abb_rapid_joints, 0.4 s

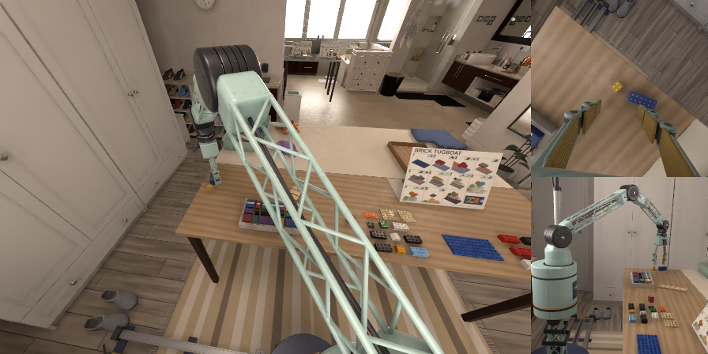R joints -38 59 68 0 54 -82, 792 605 89, -2 -2 -100, 86 50 -2, 90. Torso joints 147. Base. Camera 63 221 783, 73 10 -67, 13 -99 0
MoveAbsJ [-38.4,58.7,68.3,0.0,54.4,-81.7], vmax, fine, tool0;
g_MoveTo 89.9;
Set_torso [147.0];
Set_base [0.0,0.0,0.0];

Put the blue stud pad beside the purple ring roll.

MoveAbsJ [-39.1,63.8,56.7,0.0,59.3,-69.4], vmax, fine, tool0;
